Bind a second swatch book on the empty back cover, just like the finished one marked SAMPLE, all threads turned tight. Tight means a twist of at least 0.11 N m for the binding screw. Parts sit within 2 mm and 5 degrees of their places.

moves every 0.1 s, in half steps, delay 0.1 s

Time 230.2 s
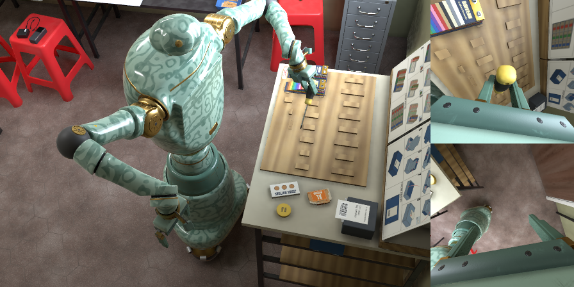C554 R433846416499600501448501414110e374763446 L563876580545587480554456428033e519830660

L550436546544528456500
L542444548545528458500
L535454549547528461500
L527468556551526464500
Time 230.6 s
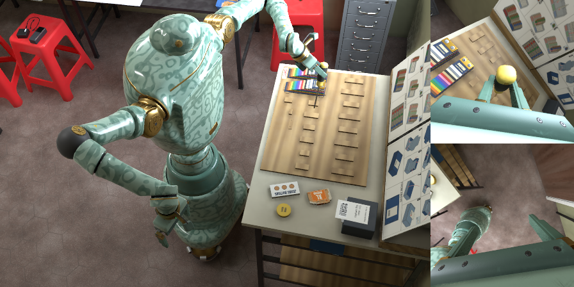C554 R433846416499600501448501414110e374763446 L572865589565575495527470409033e519824662

L524482562551524468500
L525498568537518480500
L523512569521510493500
L515516553509506500500
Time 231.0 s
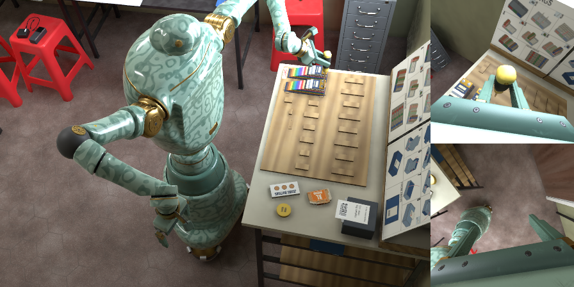C554 R433846416499600501448501414110e373763446 L578863605579561506508499400033e515802666

L507514530
L504510516
L499508507
hold
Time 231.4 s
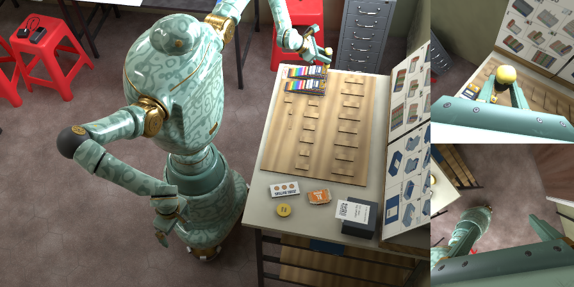C554 R433846416499600501448501414110e373763446 L579866609579561506507500400033e514796665

hold
hold
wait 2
L497500499500502500500
L493500499499506498500
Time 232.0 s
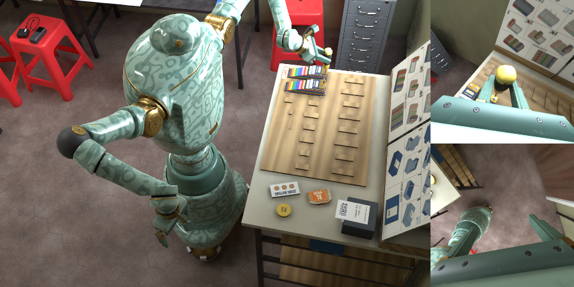C554 R433846416499600501448501414110e374763446 L579866609579562505507500400033e514796665

L491502500499510498500
L494506501
L498508501
L498508501501500502500
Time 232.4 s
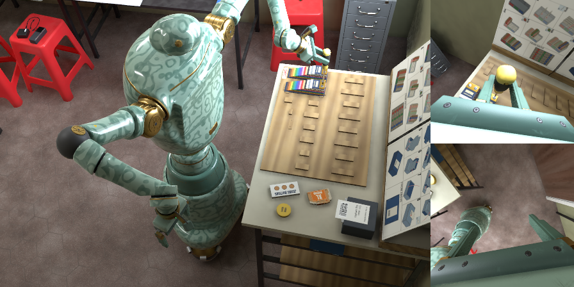C554 R433846416499600501448501414110e373763446 L578867609579561501502500400033e514794665

L498506501
hold
L500504500
L500504500
